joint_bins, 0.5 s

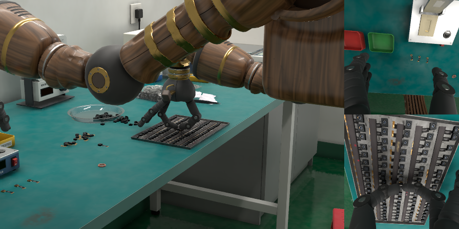R joints 20 14 85 14 -105 -12, 558 -339 10, 1 0 -100, 98 18 1, 3, tips 0 -12 129, 23 103 128, 0 9 131, -23 102 130. L joints 50 0 59 0 -109 90, 699 237 137, 0 0 -100, 0 -100 0, 126, tips 0 76 145, 23 -74 147, 0 -74 147, -23 -74 147. Torso joints 733. Camera -157 994 485, 46 -84 -28, -88 -48 0

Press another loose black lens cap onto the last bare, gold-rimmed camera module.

128 128 127 128 130 128 1 128 128 128 128 128 128 128 128 128 128 128 128 128 128 128 128 128 128 255 128 128 128 128 128 128 128 128 128 128 128 128 128
